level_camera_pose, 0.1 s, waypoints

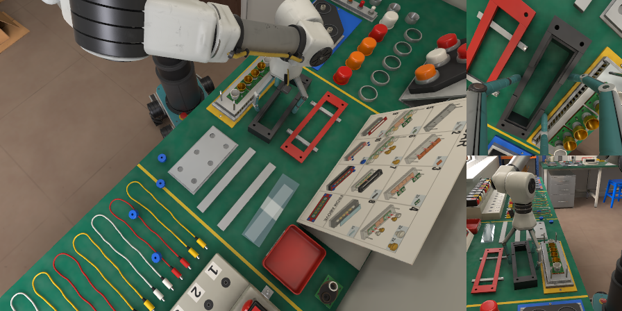R 131 679 444, 0 100 0, -82 0 57, 114, tips 0 -64 200, 56 32 200, -54 31 199. Base. Camera 1483, -1 93 36, 100 1 0
R533670361500600500418500557114t500500500i500500500m500500500 B500500500

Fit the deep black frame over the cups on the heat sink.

R533671361500600500418500557092t500501500i486493500m514492500
